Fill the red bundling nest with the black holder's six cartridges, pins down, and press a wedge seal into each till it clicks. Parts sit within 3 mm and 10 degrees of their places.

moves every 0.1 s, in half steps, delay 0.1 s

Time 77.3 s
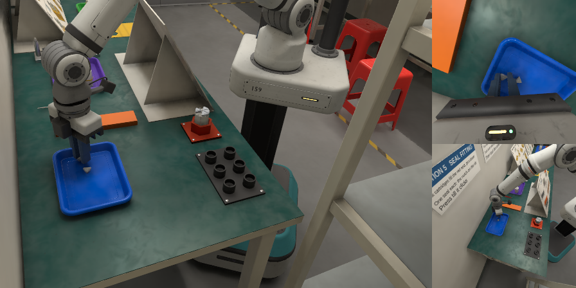C538 R438639408500600500582500443014e493524456

R516416510500508500500
R535416517500514500500
R560434531500520500500
R577458542500522500500
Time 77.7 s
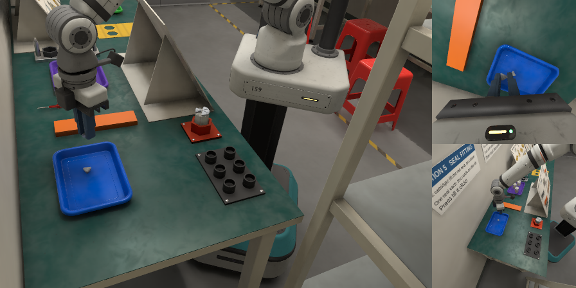C538 R442624410500600500579500438014e500513461

R587482547500522500500
R591496549502524499500
R591500549500524497500
R591500549499522498500
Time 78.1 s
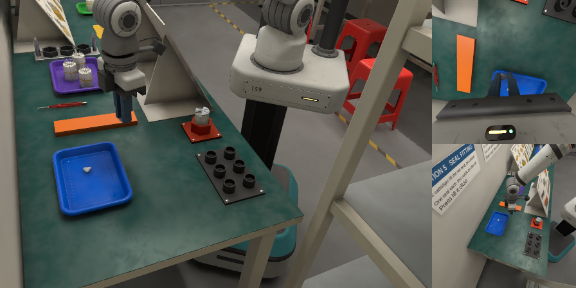C538 R462619422499600500565500424014e512499468

R592500551500522500500
R594500549502524499500
R591500549502524499500
R590500547500520497500
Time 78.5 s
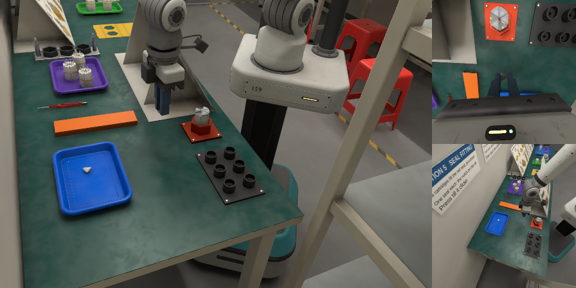C538 R480619431499600500553500415014e523490475

R590500547499516498500
R576500541500512500500
R554498530502506499500
R530500517
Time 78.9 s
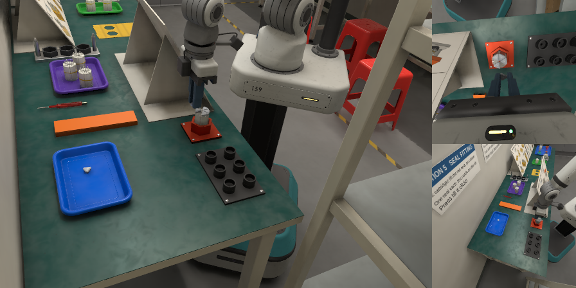C538 R500619442499600500541500409014e534484483

R512500508
R503500500
hold
hold
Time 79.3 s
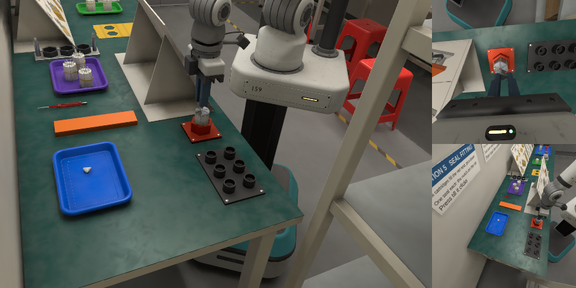C538 R503619444500600500541500409014e536483484

R496516498500502500500
R495532497
R496532495
R499522498
